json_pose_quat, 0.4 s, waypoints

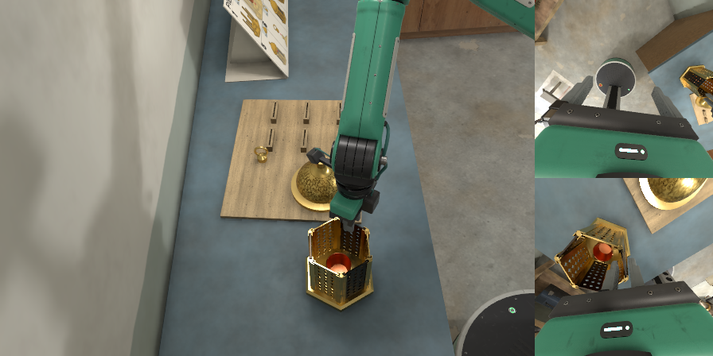R 379 -503 151, 0 0 -100, -95 -31 0, 20. L 501 -28 400, 0 0 -100, 0 -100 0, 110. Base. Camera 788 -156 1026, -33 -50 -80, -75 65 -10
{"right": {"position": [0.379, -0.503, 0.151], "rotation": [0.000, -0.808, 0.589, -0.001], "gripper": 0.020}, "left": {"position": [0.501, -0.028, 0.400], "rotation": [0.001, -1.000, 0.000, 0.000], "gripper": 0.110}, "base": [0.000, 0.000, 0.000]}

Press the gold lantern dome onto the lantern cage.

{"right": {"position": [0.360, -0.544, 0.199], "rotation": [-0.001, -0.808, 0.589, 0.000], "gripper": 0.048}, "left": {"position": [0.500, -0.027, 0.400], "rotation": [0.000, -1.000, 0.000, 0.000]}}
